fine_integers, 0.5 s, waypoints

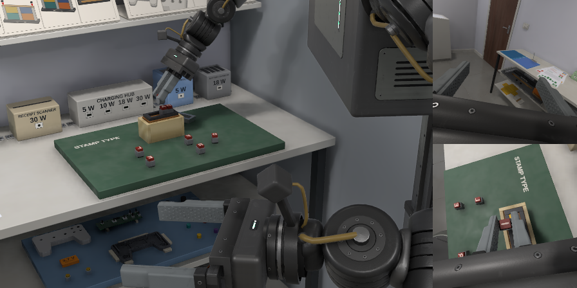R 434 -630 149, 58 29 -76, 44 -90 0, 21. L 390 410 365, 96 -25 -7, -25 -97 1, 110. Camera 344 970 727, -3 -91 -41, -100 4 -2
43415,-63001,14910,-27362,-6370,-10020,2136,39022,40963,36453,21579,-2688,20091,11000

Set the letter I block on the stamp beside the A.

44725,-64081,12883,-27245,-6711,-9918,1634,39021,40962,36452,21575,-2684,20093,11000
